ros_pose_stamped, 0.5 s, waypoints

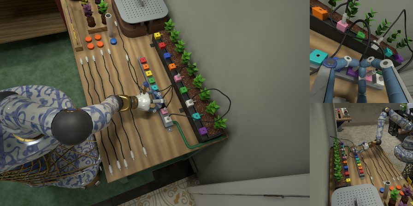R 636 -66 77, 93 -6 -37, -6 -100 2, 2, tips 0 -14 134, 6 1 135, -5 5 130. Base. Camera 379 -404 929, 23 36 -90, 93 -35 9
pose: {position: {x: 0.6357, y: -0.0665, z: 0.0771}, orientation: {x: 0.826, y: -0.020, z: 0.562, w: 0.024}}
gripper: {position: 0.0019}
thumb: {thumb_x: 0.0000, thumb_y: -0.0140, thumb_z: 0.1339}
index: {index_x: 0.0057, index_y: 0.0014, index_z: 0.1347}
middle: {middle_x: -0.0048, middle_y: 0.0051, middle_z: 0.1304}
base: {forward: 0.0000, left: 0.0000, turn_left: 0.000}

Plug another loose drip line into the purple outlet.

pose: {position: {x: 0.6340, y: -0.0670, z: 0.0794}, orientation: {x: 0.828, y: -0.019, z: 0.560, w: 0.027}}
gripper: {position: 0.0205}
thumb: {thumb_x: 0.0000, thumb_y: -0.0210, thumb_z: 0.1328}
index: {index_x: 0.0178, index_y: 0.0106, index_z: 0.1325}
middle: {middle_x: -0.0181, middle_y: 0.0101, middle_z: 0.1323}
base: {forward: 0.0000, left: 0.0001, turn_left: 0.000}
